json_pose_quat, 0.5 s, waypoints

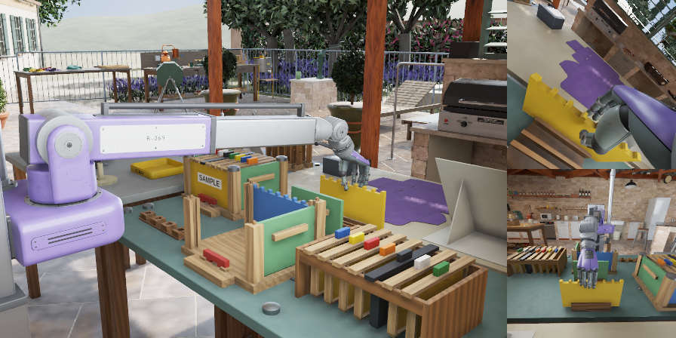R 941 -79 929, 0 0 -100, 100 1 0, 28, tips 15 26 122, 21 69 123, 4 69 123, -12 69 120, -27 71 108. Base. Camera -319 -1087 1398, 62 74 -25, 76 -65 0
{"arm": {"position": [0.941, -0.079, 0.929], "rotation": [0.001, 0.704, 0.710, 0.001], "gripper": 0.028, "thumb": [0.015, 0.026, 0.122], "index": [0.021, 0.069, 0.123], "middle": [0.004, 0.069, 0.123], "ring": [-0.012, 0.069, 0.120], "little": [-0.027, 0.071, 0.108]}, "base": [0.000, 0.000, 0.000]}

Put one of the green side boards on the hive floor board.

{"arm": {"position": [0.942, -0.078, 0.913], "rotation": [0.001, 0.704, 0.710, 0.002], "little": [-0.027, 0.072, 0.107]}}
